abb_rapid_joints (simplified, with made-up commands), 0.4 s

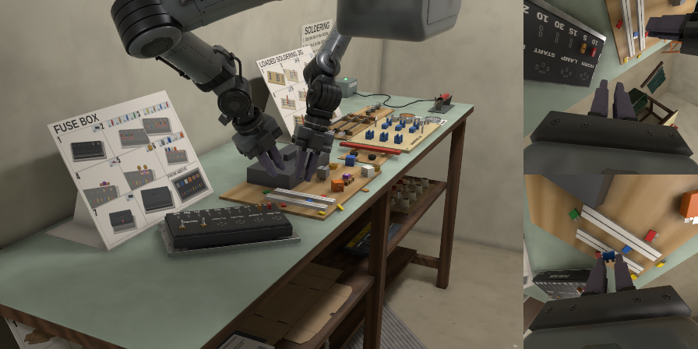R joints 62 44 -121 120 -28 -40 12, 260 -120 80, 13 27 -95, -75 -60 -28, 18. L joints 68 46 -112 123 -42 -9 -57, 238 76 161, -22 -47 -85, -45 -73 52, 14. Torso joints 632. Base. Camera -436 1377 649, 45 -83 -33, -88 -48 1
T_ROB_R: MoveAbsJ [61.9,44.1,-121.5,119.9,-27.6,-39.9,11.6], v10, fine, tool0;
T_ROB_R: g_MoveTo 17.9;
T_ROB_L: MoveAbsJ [68.0,46.3,-112.0,123.2,-41.8,-9.5,-57.0], v10, fine, tool0;
T_ROB_L: g_MoveTo 14.0;
Set_torso [631.8];
Set_base [0.0,0.0,0.0];

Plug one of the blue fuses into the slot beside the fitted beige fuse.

T_ROB_R: MoveAbsJ [64.3,43.0,-129.3,123.0,-7.4,-40.0,-42.1], v150, fine, tool0;
T_ROB_R: g_MoveTo 13.6;
T_ROB_L: MoveAbsJ [63.2,47.7,-110.7,121.0,-35.1,-1.5,-57.0], v80, fine, tool0;
Set_torso [630.7];
Set_base [0.0,0.1,0.0];
